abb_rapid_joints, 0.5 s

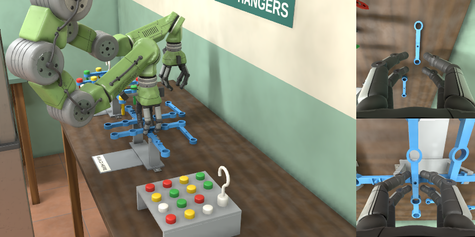R joints -29 -34 54 92 122 146 60, 338 -56 942, 0 0 -100, -1 100 0, 18, tips 19 -17 147, 18 17 147, -18 18 146, -18 -17 146. L joints 11 15 32 58 132 131 -55, 567 294 937, 0 0 -100, 100 6 0, 30, tips 19 23 146, 18 -23 146, -18 -23 147, -18 23 147. Torso joints 816. Base. Camera -82 -1333 1584, 34 84 -41, 93 -38 0
T_ROB_R: MoveAbsJ [-28.9,-34.2,53.6,92.0,121.7,145.5,60.2], vmax, fine, tool0;
T_ROB_R: g_MoveTo 18.2;
T_ROB_R: Set_thumb [18.7,-17.0,146.6];
T_ROB_R: Set_index [18.4,17.2,146.7];
T_ROB_R: Set_middle [-18.4,17.7,146.4];
T_ROB_R: Set_ring [-18.4,-17.5,146.4];
T_ROB_L: MoveAbsJ [11.2,14.6,31.9,57.7,132.4,131.0,-55.1], vmax, fine, tool0;
T_ROB_L: g_MoveTo 30.0;
T_ROB_L: Set_thumb [18.5,23.1,146.3];
T_ROB_L: Set_index [18.4,-22.8,146.5];
T_ROB_L: Set_middle [-18.4,-22.9,146.6];
T_ROB_L: Set_ring [-18.4,22.9,146.6];
Set_torso [815.6];
Set_base [0.0,0.0,0.0];

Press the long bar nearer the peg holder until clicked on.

T_ROB_R: MoveAbsJ [-28.9,-34.2,53.6,92.1,121.7,145.5,60.1], vmax, fine, tool0;
T_ROB_R: g_MoveTo 0.0;
T_ROB_R: Set_thumb [18.6,12.8,131.3];
T_ROB_R: Set_index [18.4,-22.0,122.4];
T_ROB_R: Set_middle [-18.4,-21.2,123.0];
T_ROB_R: Set_ring [-18.4,21.2,123.0];
T_ROB_L: Set_thumb [18.5,23.3,146.3];
T_ROB_L: Set_index [18.4,-23.1,146.5];
T_ROB_L: Set_middle [-18.4,-23.3,146.5];
T_ROB_L: Set_ring [-18.4,23.5,146.4];
